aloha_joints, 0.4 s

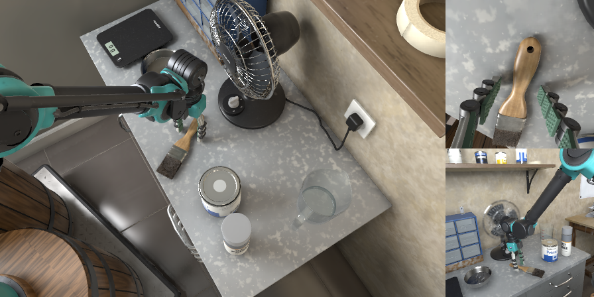R joints -93 51 141 -2 100 -11, 188 614 24, 4 -17 -99, 97 23 0, 58. Camera 598 335 987, -28 28 -92, 76 65 -3
[-1.616, 0.886, 2.453, -0.030, 1.739, -0.184, 0.50]

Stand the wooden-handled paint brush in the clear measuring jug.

[-1.617, 0.885, 2.451, -0.030, 1.740, -0.184, 0.16]
